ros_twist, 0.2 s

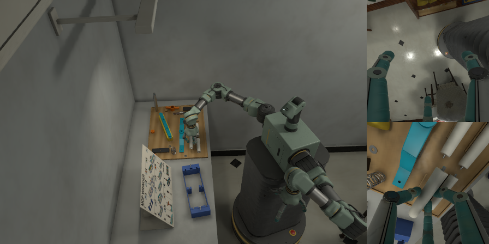R 464 -402 70, 1 0 -100, -96 29 -1, 24, tips 0 -24 146, 15 9 144, -15 9 144. L 253 359 329, 0 0 -100, 0 -100 0, 142, tips 0 82 147, 71 -41 147, -71 -41 147. Base. Camera 858 898 1624, -18 -68 -71, -95 31 -6

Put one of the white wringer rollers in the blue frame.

right_twist: {linear: {x: 0.001, y: 0.002, z: 0.004}, angular: {x: 0.00, y: 0.00, z: 0.00}}
right_gripper: {position: 0.007}
right_thumb: {thumb_x: 0.000, thumb_y: 0.000, thumb_z: 0.000}
right_index: {index_x: -0.030, index_y: 0.002, index_z: -0.009}
right_middle: {middle_x: 0.032, middle_y: 0.004, middle_z: -0.009}
left_twist: {linear: {x: 0.000, y: 0.000, z: 0.000}, angular: {x: 0.00, y: 0.00, z: 0.00}}
left_gripper: {position: 0.142}
left_thumb: {thumb_x: 0.000, thumb_y: 0.000, thumb_z: 0.000}
left_index: {index_x: 0.000, index_y: 0.000, index_z: 0.000}
left_middle: {middle_x: 0.000, middle_y: 0.000, middle_z: 0.000}
cmd_vel: {linear: {x: 0.000, y: 0.000}, angular: {z: 0.00}}
